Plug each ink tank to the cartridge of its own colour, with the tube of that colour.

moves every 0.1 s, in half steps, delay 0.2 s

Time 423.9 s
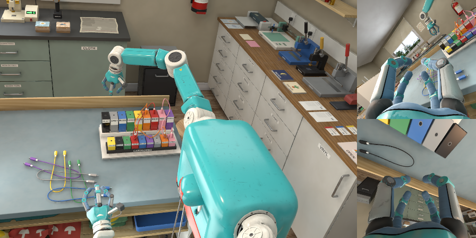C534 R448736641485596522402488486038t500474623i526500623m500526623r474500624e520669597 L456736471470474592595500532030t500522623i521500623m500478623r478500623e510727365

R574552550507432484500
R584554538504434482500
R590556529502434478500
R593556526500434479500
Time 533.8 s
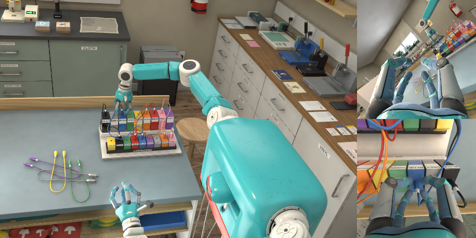C534 R461746614494600503415493552032t500477623i523500623m500522623r477500623e535680602 L479736476468474591594501533030t500522623i522500623m500478623r479500624e534727370

R502418499508500498500m500502500
R503418498510500497500
R502428499512500498500
R502444499512502498500
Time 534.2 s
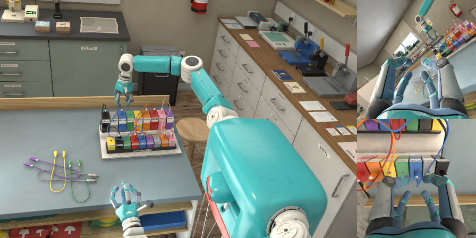C534 R461731614495600508415491551038t500475623i525500623m500526623r474500623e536674601 L479736476468474591594501533030t500522623i522500623m500478623r479500624e534727370

R502460499508502498500
R502480499
hold
R501498502
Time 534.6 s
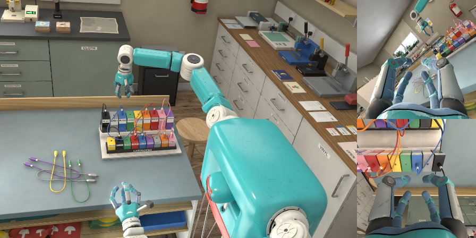C534 R461722614496599514415489551038t500475623i525500623m500526623r474500623e536672601 L479736476468474591594501533030t500522623i522500623m500478623r479500624e534727370

hold
R501498497500496500500
R495502487499486498500
R487506473497472495500
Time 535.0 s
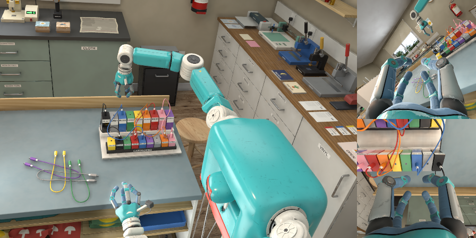C534 R461722614496599514414490550038t500475623i525500623m500526623r474500623e536672601 L479736476468474591594501533030t500522623i522500623m500478623r479500624e534727370

R473514453493452492500
R464518437488438491500
R461518432488430491500
R460518430489428493500
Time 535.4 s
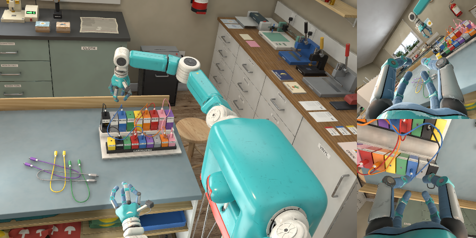C534 R455726603498600507401497514038t500475623i525500623m500526623r474500623e530678599 L479736476468474591594501533030t500522623i522500623m500478623r479500624e534727370

R461514428493426495500e453526474
R460508426494426497500e455518470
R460500426496426498500
R460498426499426498500
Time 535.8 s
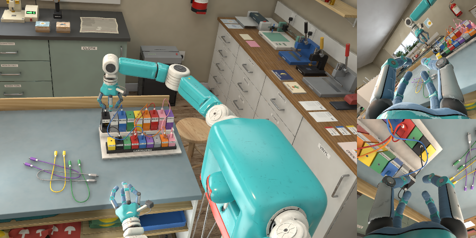C534 R446729586500600500409500459038t500475623i525500623m500526623r474500623e519684594 L479736476468474591594501533030t500522623i522500623m500478623r479500624e534727370

R459500424500426500500
R460504426500426500500
R464514433500426500500
R468530440500426500500
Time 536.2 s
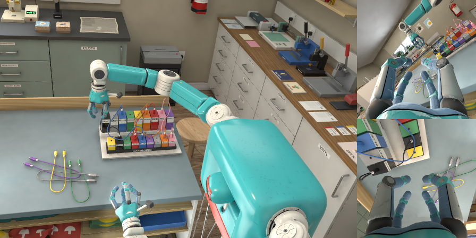C534 R438729572501600501439501421038t500475623i525500623m500526623r474500623e508688584 L479736476468474591594501533030t500522623i522500623m500478623r479500624e534728370

R474548450498426501500
R478562457498426501500
R479570459500426500500
R479572459500426500500
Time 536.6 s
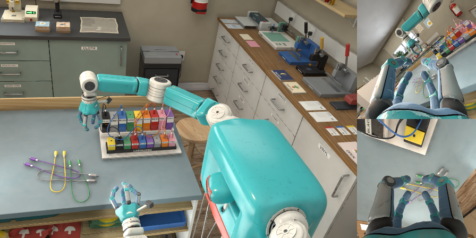C534 R431741559500600500497500400038t500475623i526500623m500526623r474500623e502693577 L479736476468474591594501533030t500522623i522500623m500478623r479500624e534728370

R480572461500426500500
R481570462500426500500
R482564464500432500500
R484554468498440501500
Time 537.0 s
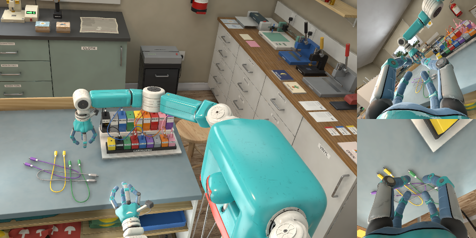C534 R426758551501600501550500413038t500475623i526500623m500526623r474500623e497701568 L479736476468474591594501533030t500522623i522500623m500478623r479500624e534728370

R487540477499454503500
R492526486501470502500
R498510492500486500500
R501500497500496500500
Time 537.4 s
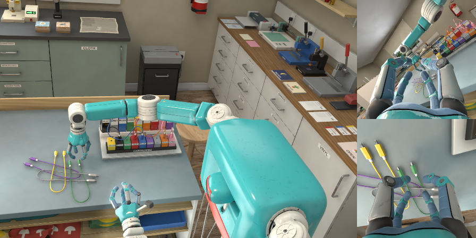C534 R423766546500600501573500431038t500475623i526500623m500526623r474500623e494705561 L479736476468474591594501533030t500522623i522500623m500478623r479500624e534728370

hold
hold
R501510502491494500500
R502526503484488500500
R502542503486490499500
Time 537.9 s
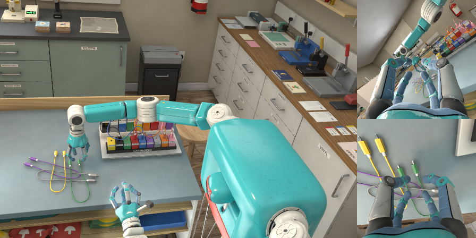C534 R423767546500600498575499434038t500475623i526500623m500526623r474500623e494706561 L479736476468474591594501533030t500522623i522500623m500478623r479500624e534728370

R501550502491494500500
R500544500496496500500
R501530502
R500512500
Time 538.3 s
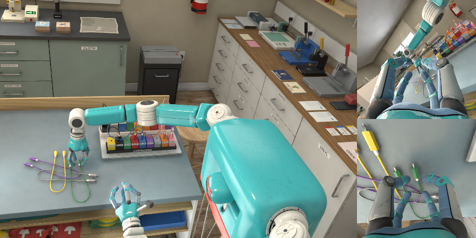C534 R423776546501600491579493439038t500475623i526500623m500526623r474500623e494711557 L479736476468474591594501533030t500522623i522500623m500478623r479500624e534728370

R503502501
Rt500499500
hold
hold
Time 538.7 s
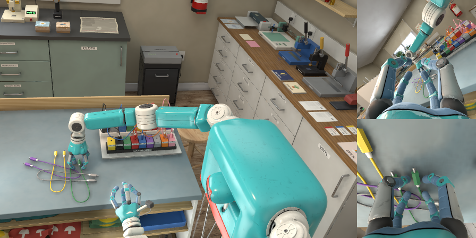C534 R423779546501600490579494439038t500475623i525500623m500526623r474500623e494711555 L479736476468474591594501533030t500522623i522500623m500478623r479500624e534728370

R504502500500494500500t500498501i501500501
R504500500500488500500
R504500500500486500500
R504500500499488498500i502500501
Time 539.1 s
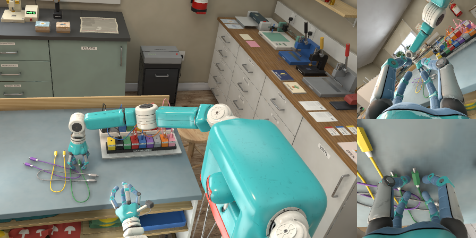C534 R423779546501600491582494443038t500474623i525500623m500526623r474500623e494711556 L479736476468474591594501533030t500522623i522500623m500478623r479500624e534728370

R504500500499492498500
hold
hold
Rt500504500i496500500m500495500r504500500
